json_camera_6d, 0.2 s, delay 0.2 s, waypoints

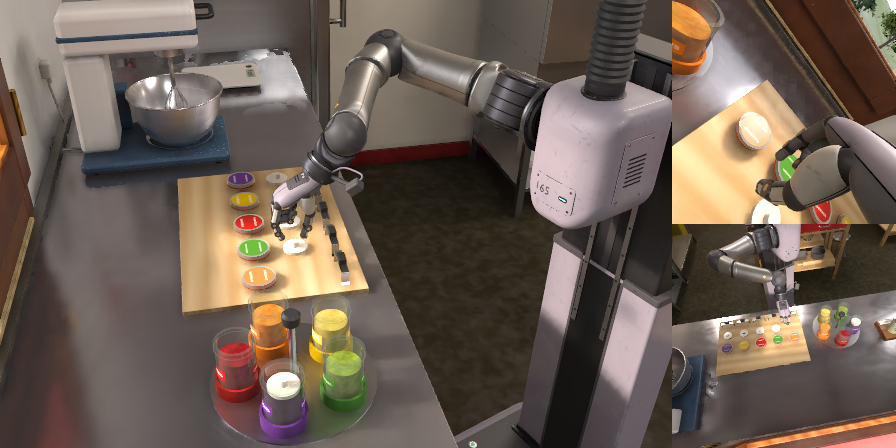R -76 17 1260, 0 84 54, -98 11 -16, 14, tips 13 20 105, 13 58 105, 6 36 62, -8 34 55. Base. Camera 1658, 0 -84 -55
{"arm": {"position": [-0.076, 0.017, 1.260], "rotation": [0.197, 0.532, -0.824, -0.980, 0.107, -0.165], "gripper": 0.014, "thumb": [0.013, 0.020, 0.105], "index": [0.013, 0.058, 0.105], "middle": [0.006, 0.036, 0.062], "ring": [-0.008, 0.034, 0.055]}, "base": [0.000, 0.000, 0.000]}

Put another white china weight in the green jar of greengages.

{"arm": {"position": [-0.076, 0.001, 1.323], "rotation": [0.204, 0.529, -0.824, -0.979, 0.113, -0.169], "gripper": 0.015, "thumb": [0.013, 0.020, 0.105], "index": [0.013, 0.058, 0.105], "middle": [0.006, 0.036, 0.062], "ring": [-0.008, 0.034, 0.055]}, "base": [0.000, 0.000, 0.000]}
